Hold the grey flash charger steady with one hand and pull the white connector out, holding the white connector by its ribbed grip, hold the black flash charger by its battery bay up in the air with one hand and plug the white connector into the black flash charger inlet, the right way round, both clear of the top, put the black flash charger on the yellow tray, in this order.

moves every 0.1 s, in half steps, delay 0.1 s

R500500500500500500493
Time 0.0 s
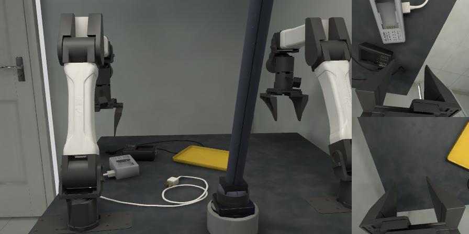C513 R590562505499600500401499488075 L444568487501600500401501487075

R482500501505492506500 L498502504509510497500
R455500502514478515492 L498504510520526492494
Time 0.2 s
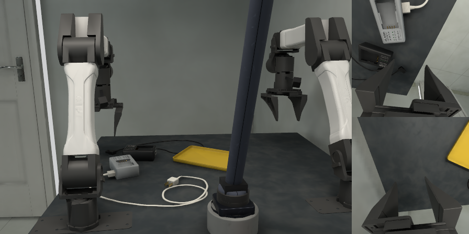C513 R589562505499600500401499488068 L444568487501600500401501487075

R411500499523460528500 L500504511536548485500
R360500492536440541493 L504498507550572480489
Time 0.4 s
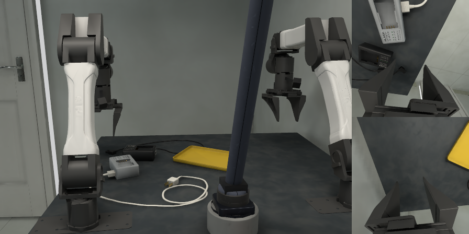C513 R587564504497600501401497485060 L444570486503600502400503492069

R322490484541424549500 L507490496560588476500
R304482473544416555492 L513484482569602474490
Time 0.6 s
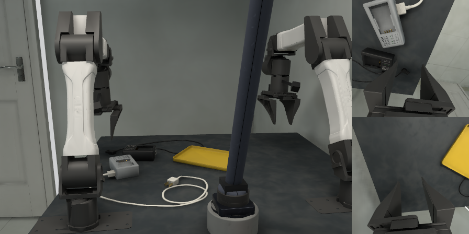C513 R578564502489599505405491471053 L444570485508599509401508507058

R299482462542414554500 L519488465569608474500
R303486452538414552493 L524496450566610471491
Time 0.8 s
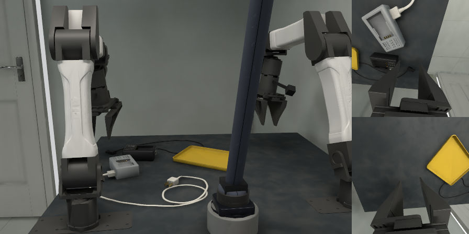C513 R565564500477597510413484453045 L445569482517597520404511527048

R306490444538416549500 L527502439563610471500
R309492441537416548493 L529506431562606472500
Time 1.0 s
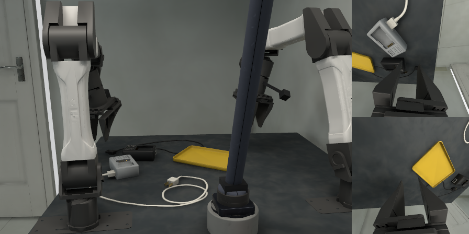C513 R553564495467594511425480437038 L446570476527593526413512548039

R311502439534416548500 L535510426560604471500
R314514440530416546500 L540512421557600471500
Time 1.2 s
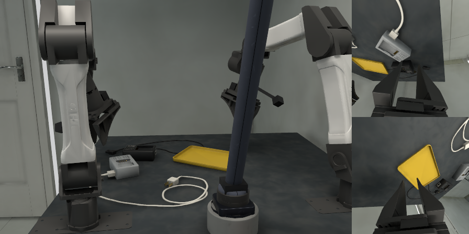C513 R541565490457590509439478424031 L447571471538588529425511565039

R315518441530416546500 L540516426553594472500
R316512440530414546500 L537522432547584474500
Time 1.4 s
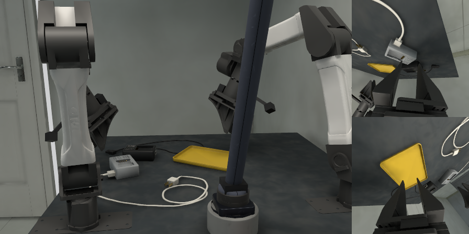C513 R530566486448585506455479413031 L448572466547583530438506578039

R312504438533414546500 L533530444539568477500
R308500439534412548500 L527538458529552481500
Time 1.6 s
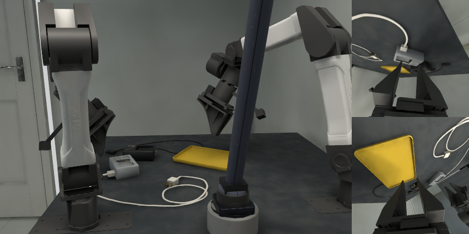C513 R518565482440580501473481406031 L450574461556578528451503587039

R308502437534412548500 L519540474517534486500
R309500435534412548500 L512536489509516495500
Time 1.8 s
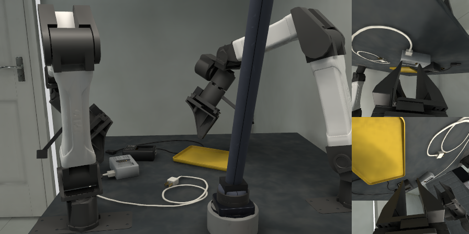C513 R508567477434575494492485401031 L451577459561575527460500592039

R315496438531416548500 L507530496500504497500
R326496438528420545500 L504524499496498498500
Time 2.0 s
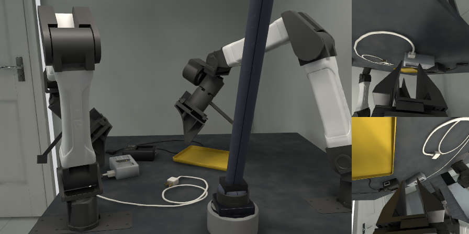C513 R496568473430570486511491401031 L451579458562574525462500593039

R347506441524432537500 L501516499
R371518445518444527500
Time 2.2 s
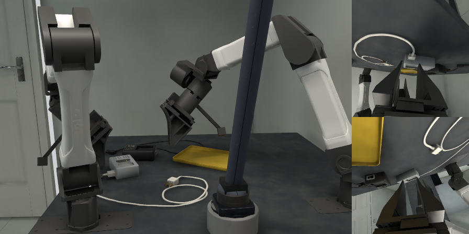C513 R486568469427565479526498404031 L451579458562574526462500593039

R397526455
R419530469505480509500
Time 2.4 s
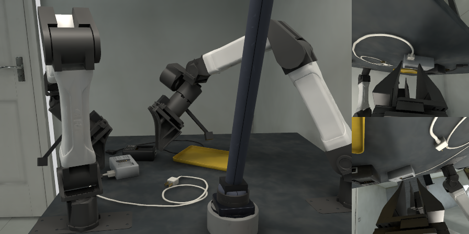C513 R479570465427563473536503407031 L451580458562574526462500592039

R441528481501492501500
R461524488499500499500
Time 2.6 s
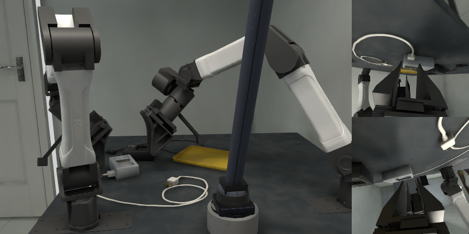C513 R475572463428563471540503408031 L451580458562574526462500592039

R473518492
hold
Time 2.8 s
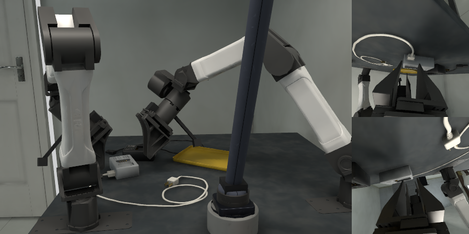C513 R473573462428563470540503408031 L451580458562574526462500592039

hold
R486510502
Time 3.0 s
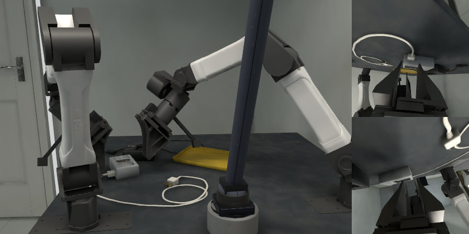C513 R473573462428563470540502408031 L451580458562574526462500592039

hold
R482512498501502501500 L504516502494496497500
R472516494503504506500 L511522512494494497500
R454514489505504511500 L515534524496490496500
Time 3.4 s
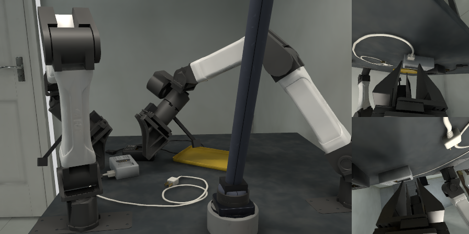C513 R473573462428563470539502408031 L451580458562574526462500592039

R433508481508506520500 L523546539499488496500
R427516475509506521500 L526550539
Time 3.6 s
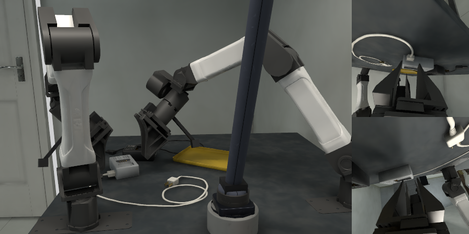C513 R470572462426561472539505408031 L452581459562574525461501592039

R433534470507504516500 L529550528500494497500
R450550470503502509500 L528540512497498497500
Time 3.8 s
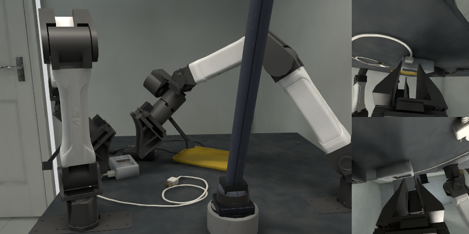C513 R466571460423557473538509408031 L454585461562574526459502591039

R472562474500500497500 L524528494493502496500
R491564481497500491500 L520518484
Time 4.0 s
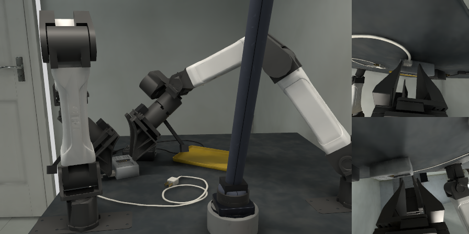C513 R462572458421555473538511408031 L456587462562574526459502591039

R502556487 L515512483492502497500
hold
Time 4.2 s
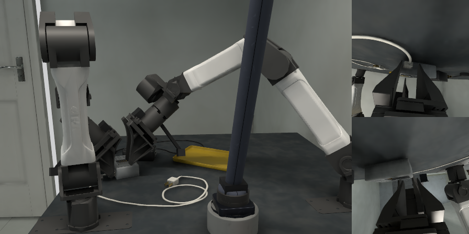C513 R461575456421556473539510408031 L456588462563574525460503592039

hold
R509538495497502491500 L506506489494500497474
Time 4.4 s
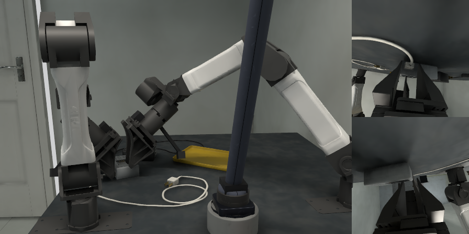C513 R461575456422556473539510408031 L457588461563574524461504592039

R533570494494502479500 L497498491497500500500
R555602494492502466500 L490490493498500504463
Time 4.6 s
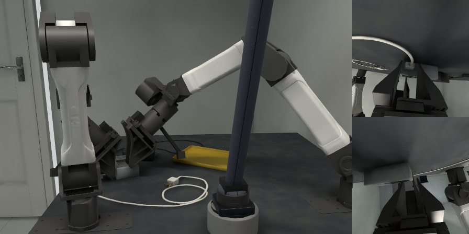C513 R461576456422556473539510408031 L457588461563574524461504592025

R560608496491502464500 L489488497501498504500
L489488500
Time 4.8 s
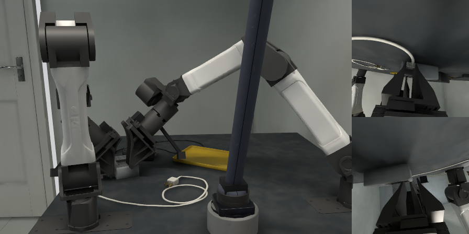C513 R462577456422557472539509408031 L457588461563574524460504592019

R553598494
hold
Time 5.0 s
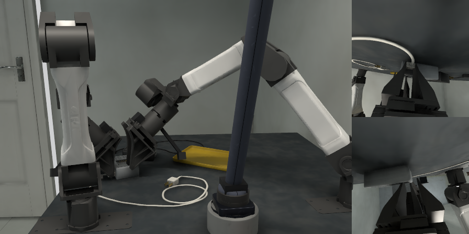C513 R462577457423557472540509409031 L457588461563574524460504592019

hold
R551596493491504467469
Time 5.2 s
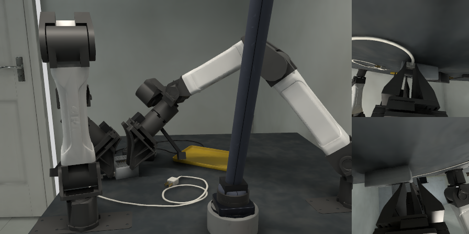C513 R462577457423557472540510409031 L456588461563574524460504592019

hold
hold
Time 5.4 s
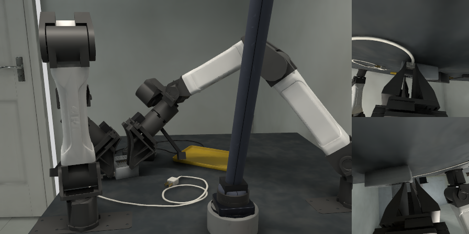C513 R462577457423557472540510409006 L456588461562574524460504592019

hold
L493488504504500504500
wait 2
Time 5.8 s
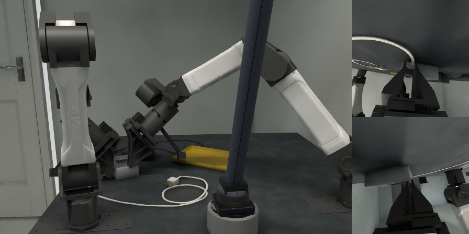C513 R462577456423557471540509409006 L456588461562575524460504592019

R562614493490506460500 L493490504
R577630494490508452500 L489492503503498506500
R595650498489512442500 L465500492495496518500
R617670508489518430500 L438510478489494532500
R648690517488522418500 L410518464480490546500
R676708526487528405500 L384524447473488561500
R693716532489532398500 L358526434465486574500
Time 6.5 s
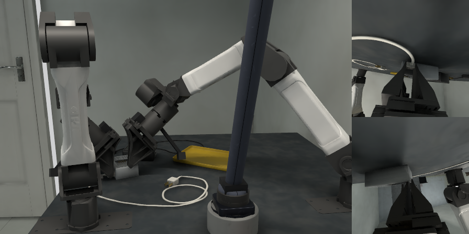C513 R463578456423557471541508409006 L456588460561575524459505591019

R707724536489534392500 L335528425459486588500
R711724537490536391500 L330530422456486591500
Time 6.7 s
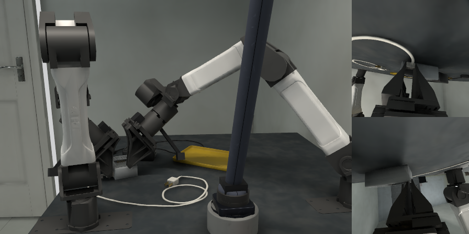C513 R463578455423557470541508409006 L454588459560577523458505591019

R707718538490536394500 L334530426458486589500
R680694536491532406500 L366524445468490574500
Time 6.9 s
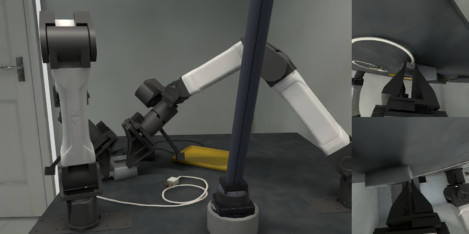C513 R463578456424558471541508409006 L446590456547586520454504589019

R645662525494526423500 L450504484491500531500
R606626507496516443500 L498494510503506506500
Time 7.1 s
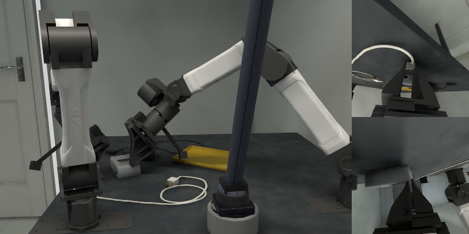C513 R465578459424558472539507408006 L442590455541589518453503588019

R571590491497510459500 L529484528514508489500
R542558483499504473500 L544478541519510479500
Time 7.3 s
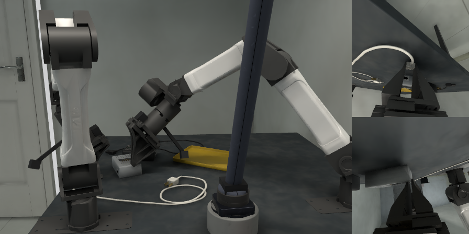C513 R465578459423558473538508408006 L442590455541590518454503589019

R513528474500498489500 L552472547523510472500
R501516472500496494500 L550474547
